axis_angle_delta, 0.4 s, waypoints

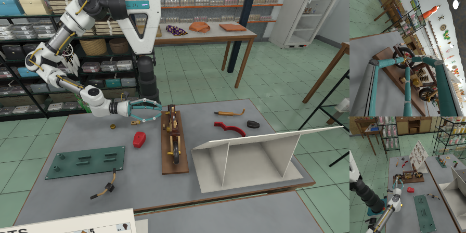R 367 54 888, 9 99 -11, 87 -3 50, 27, tips 0 -20 200, 17 10 200, -18 10 199. Base. Camera 961 45 1411, -71 10 -69, 14 99 0

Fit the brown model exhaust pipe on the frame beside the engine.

position: -0.1 -0.5 1.6; rotation: 0.15 0.09 0.98 0.5; gripper: 2.8; thumb: 0.0 -0.1 0.0; index: 0.0 0.1 0.0; middle: 0.0 0.0 0.0
